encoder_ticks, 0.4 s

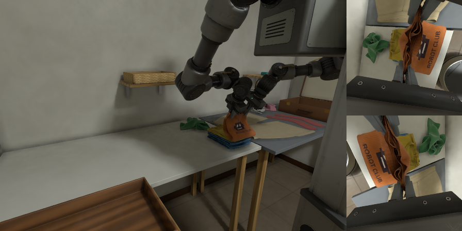R joints 51 22 -81 96 -49 -51 22, 524 -59 944, 44 23 -87, 82 30 49, 8. L joints 37 15 -67 99 -60 -77 56, 486 45 943, 54 -6 -84, -81 -31 -50, 8. Torso joints 945. Base. Camera -410 509 1234, 95 -15 -29, -15 -99 0
2628,2301,1126,3135,1486,1468,2298,8,2469,2218,1281,3176,1365,1171,2682,8,945,0,0,2048

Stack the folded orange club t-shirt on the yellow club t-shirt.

2634,2282,1129,3085,1482,1499,2283,5,2486,2222,1275,3143,1384,1213,2665,5,945,0,0,2048
